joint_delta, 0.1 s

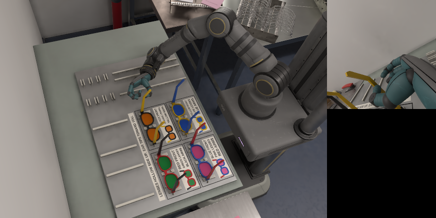R joints 63 61 22 89 -110 -78 123, 485 -137 110, 9 99 -6, 100 -9 2, 11, tips 15 23 90, 15 57 92, 5 37 62. Torso joints 569. Base. Camera 715 460 1088, -25 -46 -85, -93 35 9

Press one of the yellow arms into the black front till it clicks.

R505517487449486473528501t500500500i501500499m500500500 B500500500
